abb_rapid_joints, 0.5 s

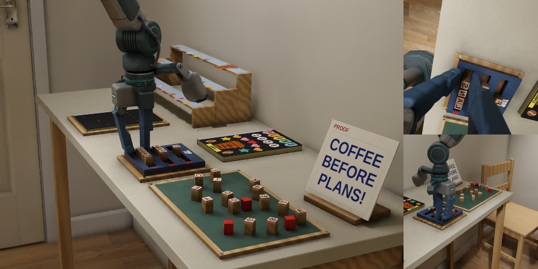R joints -18 62 79 0 40 128, 647 202 28, 0 0 -100, 94 -33 0, 21. Torso joints 266. Camera -233 -922 502, 66 69 -30, 73 -69 0
MoveAbsJ [-18.2,61.6,78.7,-0.3,39.5,127.6], vmax, fine, tool0;
g_MoveTo 20.9;
Set_torso [265.6];

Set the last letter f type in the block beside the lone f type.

MoveAbsJ [-17.0,57.7,82.0,-0.3,40.1,121.8], vmax, fine, tool0;
